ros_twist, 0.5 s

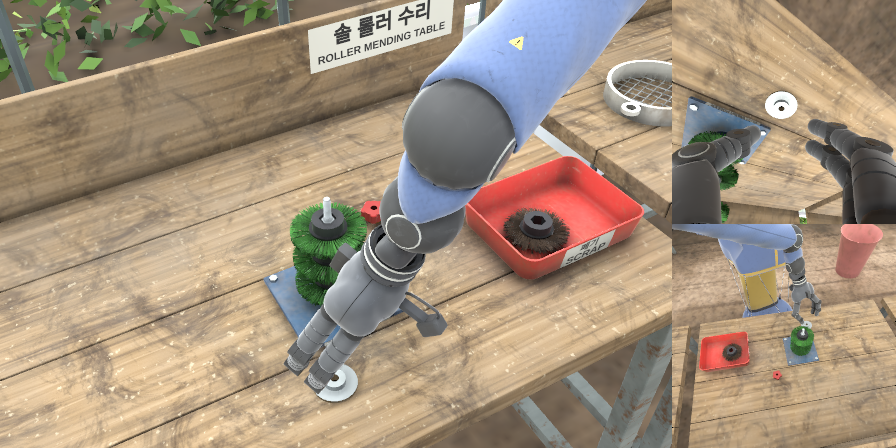R 653 10 81, 36 14 -92, -22 97 7, 60, tips 0 -42 177, 15 40 178, -15 40 179. Base. Camera 245 347 746, 56 -49 -67, -68 -73 -4

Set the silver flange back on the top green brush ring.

twist: {linear: {x: 0.001, y: 0.000, z: -0.037}, angular: {x: -0.11, y: 0.27, z: 0.00}}
gripper: {position: 0.051}
thumb: {thumb_x: 0.000, thumb_y: 0.008, thumb_z: -0.001}
index: {index_x: 0.000, index_y: -0.006, index_z: -0.001}
middle: {middle_x: 0.000, middle_y: -0.007, middle_z: -0.001}
cmd_vel: {linear: {x: 0.000, y: 0.000}, angular: {z: 0.000}}
